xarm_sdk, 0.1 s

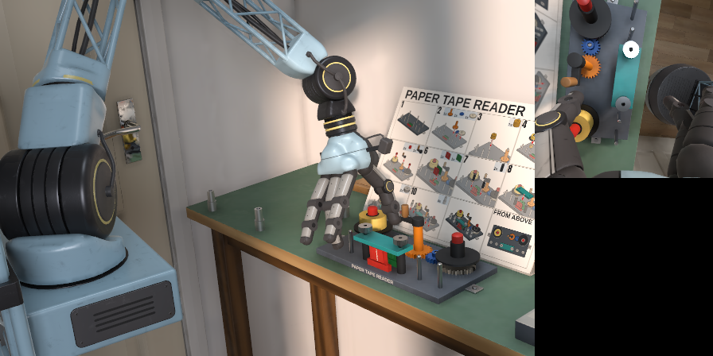R 609 56 81, 2 -31 -95, -97 -24 6, 139, tips 0 -82 176, 30 124 157, 0 81 178, -30 124 157. Base. Camera -125 -1006 621, 43 85 -32, 87 -48 -9
arm.set_servo_cartesian([609.0, 56.2, 81.1, 176.1, -17.8, -74.8])
arm.set_gripper_position(776)
arm.move_thumb(0.0, -81.8, 176.1)
arm.move_index(30.3, 124.3, 157.2)
arm.move_middle(0.0, 80.6, 178.2)
arm.move_ring(-30.3, 124.2, 156.8)
base.move(0.0, 0.0, 0.0)

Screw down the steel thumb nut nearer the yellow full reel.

arm.set_servo_cartesian([606.8, 59.3, 85.9, 175.6, -17.0, -73.9])
arm.set_gripper_position(850)
arm.move_thumb(0.0, -91.7, 176.1)
arm.move_index(30.3, 124.5, 157.8)
arm.move_middle(0.0, 90.1, 178.2)
arm.move_ring(-30.3, 124.3, 156.7)
base.move(-0.1, 0.0, 0.0)
